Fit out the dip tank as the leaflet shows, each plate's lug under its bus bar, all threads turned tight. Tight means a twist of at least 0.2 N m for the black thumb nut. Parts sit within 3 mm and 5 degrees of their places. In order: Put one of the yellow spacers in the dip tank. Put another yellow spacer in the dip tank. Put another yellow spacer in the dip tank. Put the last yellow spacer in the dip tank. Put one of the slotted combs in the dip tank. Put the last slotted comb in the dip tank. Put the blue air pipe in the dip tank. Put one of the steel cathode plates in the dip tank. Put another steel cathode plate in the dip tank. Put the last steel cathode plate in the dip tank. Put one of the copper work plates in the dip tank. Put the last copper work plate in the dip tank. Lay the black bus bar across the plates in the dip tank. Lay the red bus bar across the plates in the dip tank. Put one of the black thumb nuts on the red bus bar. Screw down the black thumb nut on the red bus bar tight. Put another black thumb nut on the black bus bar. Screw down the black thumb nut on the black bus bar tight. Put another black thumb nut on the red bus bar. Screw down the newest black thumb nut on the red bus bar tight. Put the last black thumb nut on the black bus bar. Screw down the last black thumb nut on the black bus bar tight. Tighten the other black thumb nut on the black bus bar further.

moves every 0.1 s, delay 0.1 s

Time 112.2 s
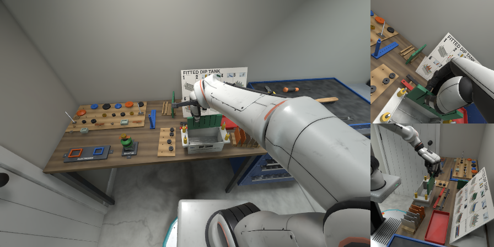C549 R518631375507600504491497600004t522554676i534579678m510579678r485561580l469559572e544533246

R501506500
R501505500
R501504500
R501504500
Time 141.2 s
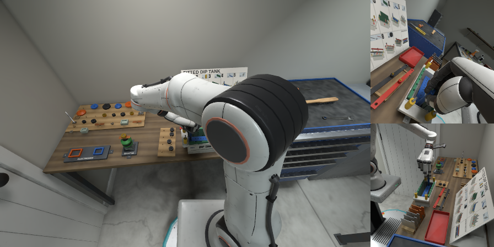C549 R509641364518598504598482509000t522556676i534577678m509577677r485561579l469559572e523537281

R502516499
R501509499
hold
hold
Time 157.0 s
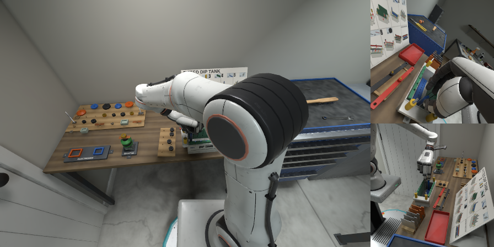C549 R511643364515599501599485508023t522544677i533588678m509589678r486557594l470556584e524537282

R501515499
R501512500
R501506500
R501501499
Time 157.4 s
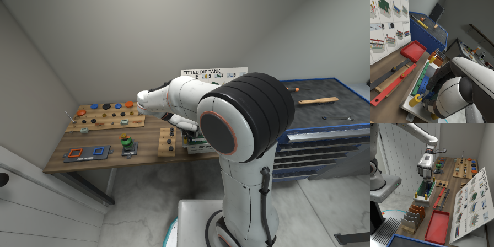C549 R511649364515599501599485508023t522544677i533588678m509589678r486557594l470556584e522538284

hold
Rt500504500i500498501m500497500
Rt500506500i500496501m500495500
Ri500495500m500494500
Rt499506500i500493500m500494500
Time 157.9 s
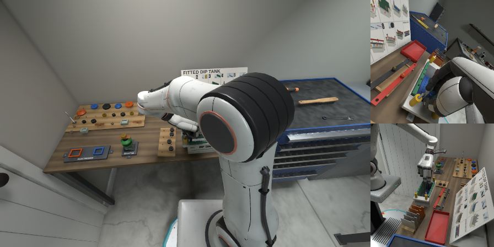C549 R511649364515599502599485508016t522548677i533586679m509585678r486557594l470556584e522538285

Rt499505500i500493500m500494500
Rt500505500i500494500m500494500
Rt500501499i500493499m500494499
Rt500505498i500497498m500498498
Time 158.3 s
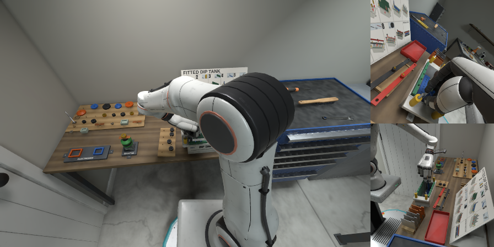C549 R511649364515599502599485508006t521552677i534579679m509579679r486557594l470556584e522538285

Rt501514495i499494497m499495496r500500497l500500497
Rt502523493i498493497m499493496r500500496
Rt502522493i498491497m499491496r500500496l501501496
Rm500490496r500500496l501501496
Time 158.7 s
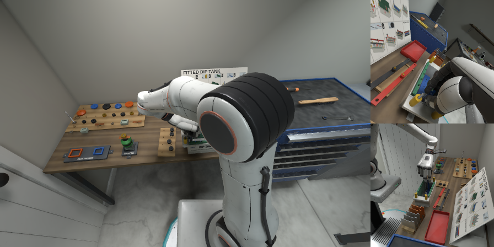C549 R511649364515599502599485508002t521554676i534577678m509579677r486557591l470556582e522538285

Rr500500496
R501499499t502516494i498492497m500492496r500501496l501501497
R500499499500499501500r500501496l500501497
R500499499r500501496l500501497
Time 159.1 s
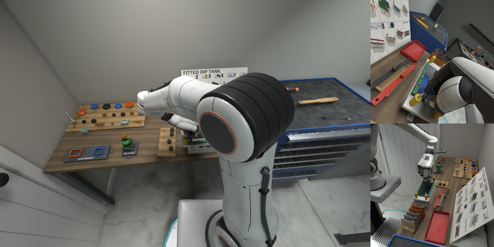C549 R511649364514599502599485508001t522555676i534577678m509578678r486558586l470558577e522538284

Ri497492497r500501496l500501497
hold
Rt502517494r499501497l500501497
hold
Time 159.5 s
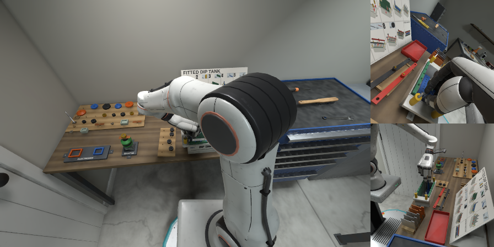C549 R510649364514599502599486509001t522555676i534577678m509578677r486558582l469559574e522538284

Rr499502498
Rt501513495i498493497m499494497
R500499499r500502499
R498499499t501513496
R498500500
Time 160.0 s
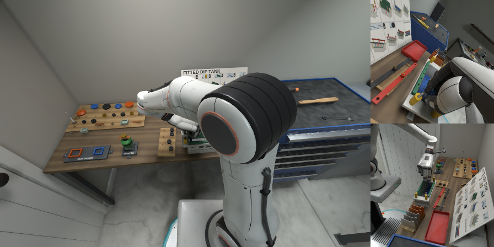C549 R510649364514599502599486509001t521555676i534577678m508578677r486560579l469559572e522538284

R499500500
hold
R500499499
hold
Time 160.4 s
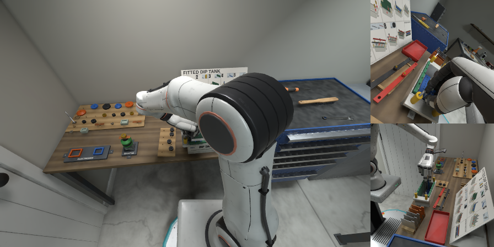C549 R509649364514599502599486509001t521555676i534577678m508578677r486561579l469559572e521538284

hold
Ri499494498
Rt501507497i499498499m500498498r500499502l501499502
Rt501497499i500505500m501505500r500498508l501497507
Rt500490501i501511501m501510501r500495509l502496509
Rt500489501i500510500m501510501r500498511l501498506
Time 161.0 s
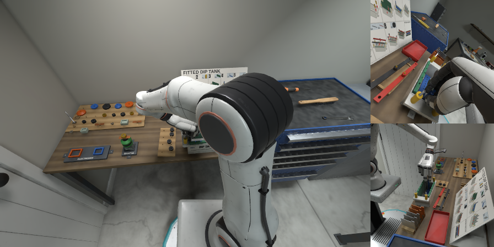C549 R509649364514599502599486509005t522554675i534580678m509581677r486559584l469557576e521538284

Rt500491501i500508500l500499503
Rt500497500i499502500m500502500r500501505l500500503
hold
R501498499i500499500l501500503
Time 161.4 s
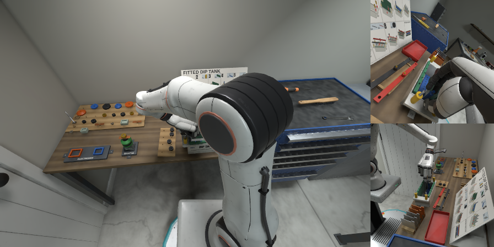C549 R509649364514599502599486509024t521544676i534589678m509589678r486557593l470555582e521538284

R501492499
R501484499
R501478500l500500501
R501474500
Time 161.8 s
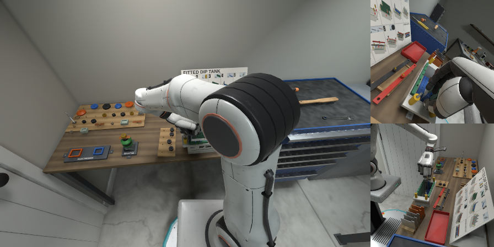C549 R509645364514599502599486509023t521544676i534588678m509589678r486557594l470555584e522537283

R502473500
R501472499
R501477499
R501483500
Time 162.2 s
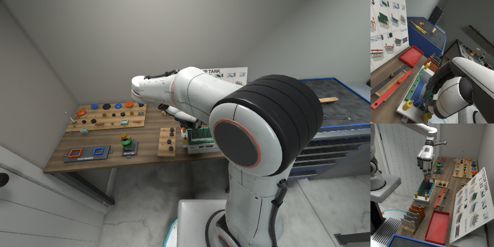C549 R509633364513599502599486509023t521544676i534588678m509589678r486557594l470555585e525536279

R501491500
hold
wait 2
Rt500494502i500509503m499495497
Rt499476504i497529505m498479479
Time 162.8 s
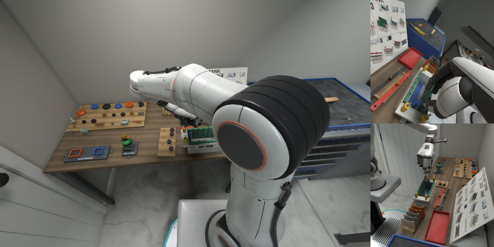C549 R509630364514599502599486509023t521544676i534588678m509589678r486557594l470555585e526535278

Rt500460502i496541502m498474455
Rt500449497i492545496m500480440
Rt501462495i493533494m501494457
Ri492518495m502499478
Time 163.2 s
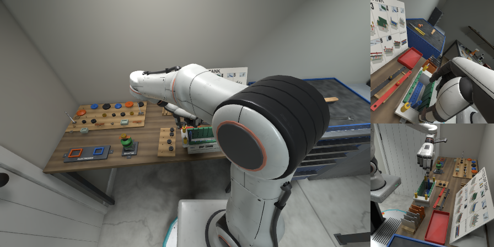C549 R509630364514599502599486509058t521514680i531623682m507564644r486557594l470555585e526535278

Ri495506498m501499492
Rm500500493
Rm500501495
hold
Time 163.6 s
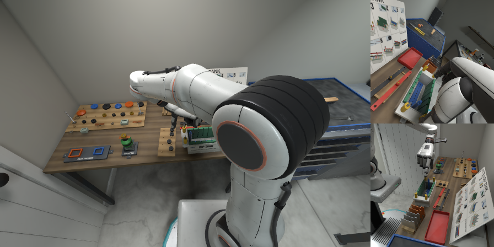C549 R509630364514599502599486509099t522485675i522649676m509561608r486557594l470555585e526535278

R503499500t500509501i500496501
R509498500t500515502i500491502
R518498501500501501500t500516501i500490501
R530498503500503501500t500512500i500488500
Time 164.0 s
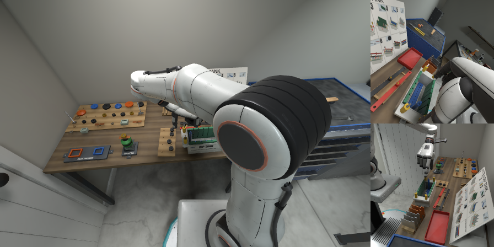C549 R510630364514599502599486509093t522490676i522645677m509562605r486557594l470555585e527535278

R538499504500503501500t500510500i500488500
R541501503500503501500t500512500i500488500
R542501503500503501500t500514500i500487500
R543501502500503500500i500488500
